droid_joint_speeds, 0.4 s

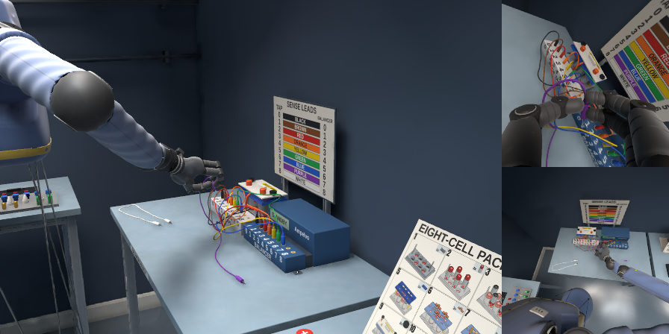R joints 60 77 -103 132 11 -33 116, 649 -281 204, 77 37 -52, 63 -51 58, 1, tips 0 -14 159, 15 8 160, -15 12 161. Torso joints 930. Base. Camera 88 -1854 690, 39 89 -25, 91 -41 -2

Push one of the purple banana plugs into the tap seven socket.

[-0.46, -0.46, 0.00, -0.40, 1.19, 0.56, 0.66, 1.00, 0.000, 0.000, 0.000, 0.000, 0.000, 0.000, 0.000, 0.000, 0.000, 0.000, 0.000, 0.000, 0.000]
